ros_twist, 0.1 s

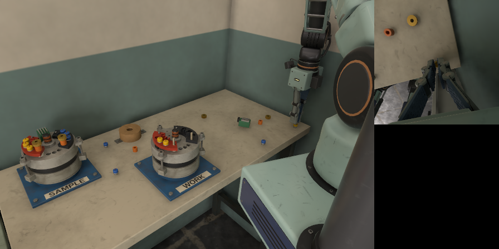R 481 -259 41, 0 0 -100, 35 -94 0, 8. Base. Camera -203 349 513, 82 -25 -52, -29 -96 0

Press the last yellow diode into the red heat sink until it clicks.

twist: {linear: {x: -0.001, y: -0.001, z: -0.021}, angular: {x: 0.00, y: 0.00, z: 0.00}}
gripper: {position: 0.009}
cmd_vel: {linear: {x: 0.000, y: 0.000}, angular: {z: 0.00}}
